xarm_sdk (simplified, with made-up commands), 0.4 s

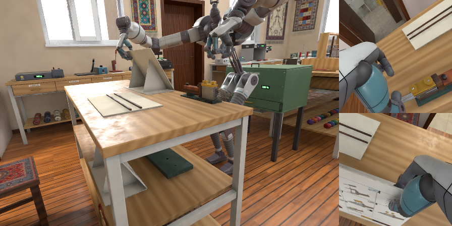R 759 -151 1045, -51 21 -83, 86 8 -50, 2, tips 21 44 154, 30 65 155, 6 66 155. L 556 586 1012, -1 0 -100, -99 -12 1, 23, tips 24 -27 133, 25 -88 135, 9 -54 93. Camera 1108 1272 1034, -39 -88 -29, -91 42 -4
right.set_servo_cartesian([759.2, -150.7, 1044.8, -148.9, -13.0, 87.9])
right.set_gripper_position(12)
right.move_thumb(21.0, 43.8, 153.6)
right.move_index(30.0, 65.4, 155.2)
right.move_middle(6.1, 66.3, 154.8)
left.set_servo_cartesian([555.9, 586.3, 1012.4, 179.5, 0.2, -83.2])
left.set_gripper_position(166)
left.move_thumb(23.8, -27.5, 133.1)
left.move_index(24.9, -88.4, 134.9)
left.move_middle(8.9, -53.9, 92.8)

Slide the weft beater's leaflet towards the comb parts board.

right.set_servo_cartesian([759.1, -150.6, 1045.2, -148.9, -13.0, 87.9])
right.set_gripper_position(160)
right.move_thumb(21.0, 34.9, 153.6)
right.move_index(30.0, 80.5, 155.1)
right.move_middle(6.1, 78.5, 154.7)
left.set_servo_cartesian([555.9, 586.2, 1012.3, 179.5, 0.2, -83.2])
left.set_gripper_position(168)
left.move_thumb(23.9, -27.2, 133.0)
left.move_index(24.7, -88.4, 134.8)
left.move_middle(8.9, -53.9, 92.9)
